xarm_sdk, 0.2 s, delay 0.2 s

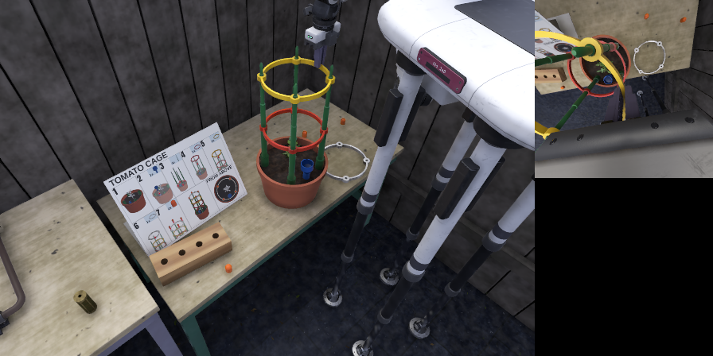R 445 225 540, 1 0 -100, 39 -92 1, 7. Base. Camera -484 739 1153, 63 -23 -74, -34 -94 0
arm.set_servo_cartesian([445.0, 224.7, 539.8, 179.5, -0.6, 22.9])
arm.set_gripper_position(51)
base.move(0.0, 0.0, 0.0)

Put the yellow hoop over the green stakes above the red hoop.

arm.set_servo_cartesian([443.1, 222.3, 469.0, 180.1, -0.6, 22.4])
arm.set_gripper_position(0)
base.move(-0.2, 0.0, 0.0)
